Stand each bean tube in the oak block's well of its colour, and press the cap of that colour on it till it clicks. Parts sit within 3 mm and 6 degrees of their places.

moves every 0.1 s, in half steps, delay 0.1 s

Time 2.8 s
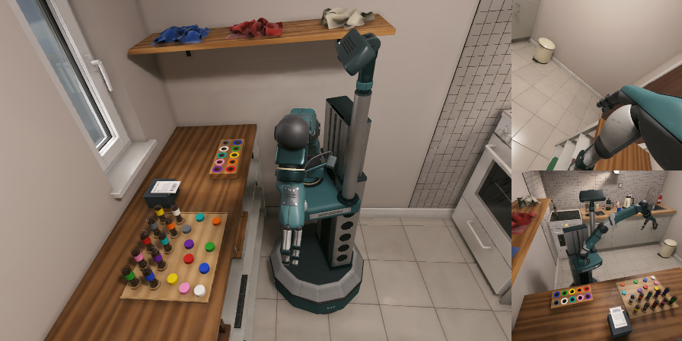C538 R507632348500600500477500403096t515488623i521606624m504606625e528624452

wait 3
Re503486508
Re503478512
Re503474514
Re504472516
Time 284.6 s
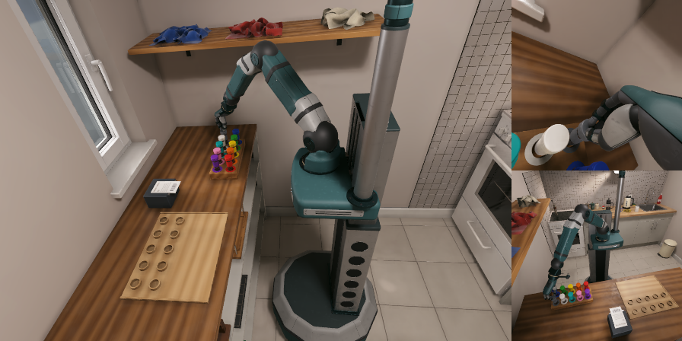C538 R438686573499600500439499579003t515538623i521556624m504558624e499576500

R501496502
R506464498t500494501i500508501m500508501
R513434490t500477503i500522502m500521502
R525428475t500467502i500529501m500526501
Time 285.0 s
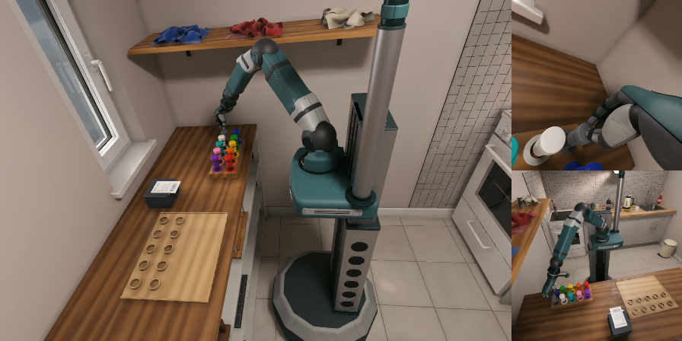C538 R438681573500600500439500579011t515536623i521561625m504563625e501574498

R535438463t500473500i500524500
R542448455i500513499m500512499
R546454449500502500500m500506499
R549462446
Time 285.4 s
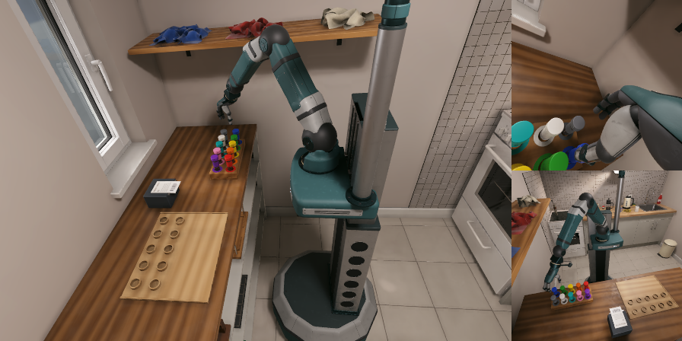C538 R446667564500600501439499579067t515506624i521588626m504587626e508563489

R551468445
R552470442497502499500
R554472442
R554476442499502498500
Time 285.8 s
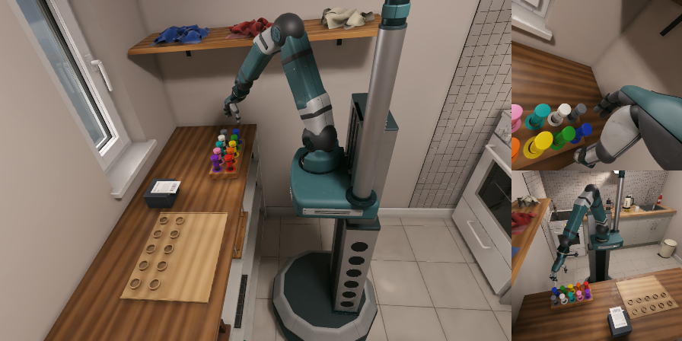C538 R460659550500600501441499580070t515504624i521589626m504589625e521552474

R552478442
R553480444499502498500
R552482447497504499500
R543484452
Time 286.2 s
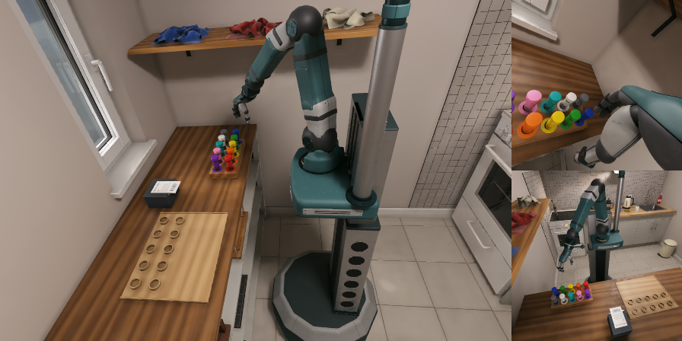C538 R471655538500600500442500582070t515504624i521589626m504589625e531547460

R536488460
R527492472500502500500
R519494482
R510496492
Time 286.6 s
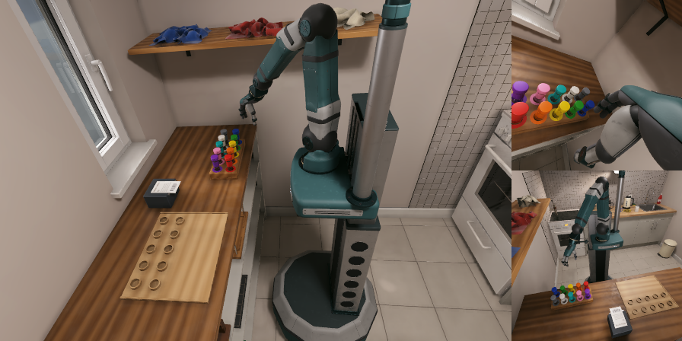C538 R477653531499600501443499582070t515504624i521589626m504589625e536546453

R503500497
hold
hold
hold
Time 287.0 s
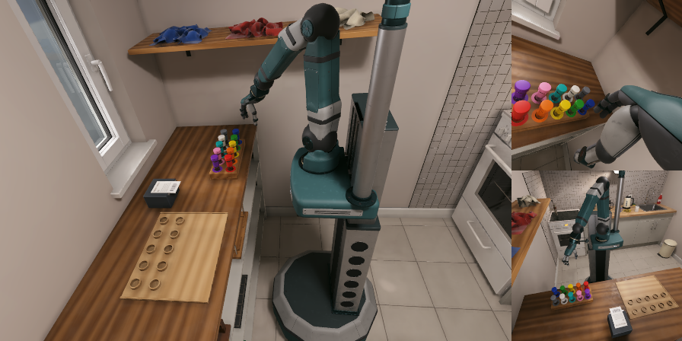C538 R478652531500600500443500582070t515504624i521589626m504589625e537546451

hold
hold
hold
hold
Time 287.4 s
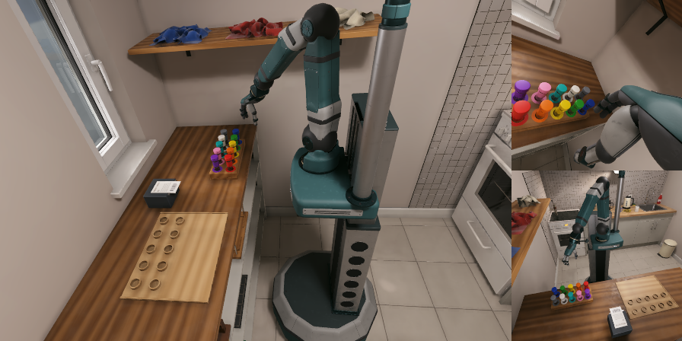C538 R478652531500600500443500582070t515504624i521589626m504589625e537546452

done
